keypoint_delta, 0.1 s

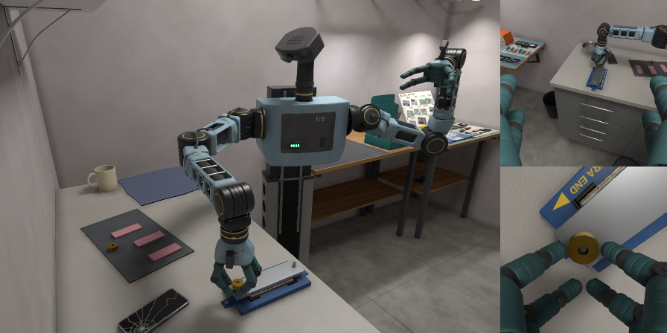R -35 517 597, 0 100 0, 98 0 -19, 29, tips 19 -22 130, 19 23 130, -19 10 126, -19 -9 126. L 529 110 1000, -68 30 -67, -71 -4 70, 112, tips 19 66 131, 19 -66 131, -19 -66 131, -19 66 131. Base. Camera 1440, 0 35 94, 100 1 0

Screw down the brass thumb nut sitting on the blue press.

R512500501507499473491499529t500500500i500500501m500510503r500490503 L500500500500500501500500501 B500500500
